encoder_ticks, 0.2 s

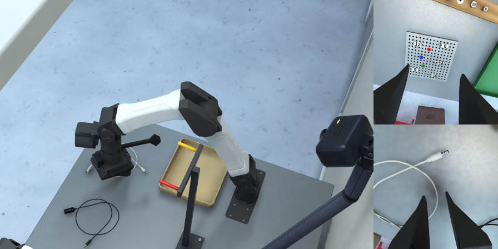R joints 17 30 88 62 91 -34, 413 -221 26, 0 -2 -100, -77 64 -1, 29. L joints -1 25 72 83 88 2, 398 297 127, 0 -3 -100, -5 100 -3, 75. Camera -29 758 1529, 17 -62 -77, -93 -35 7
2239,2395,3045,2754,3082,1666,29,2042,2334,2871,2989,3054,2075,75

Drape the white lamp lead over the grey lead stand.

2239,2406,3075,2700,3079,1671,29,2042,2334,2871,2989,3054,2076,75
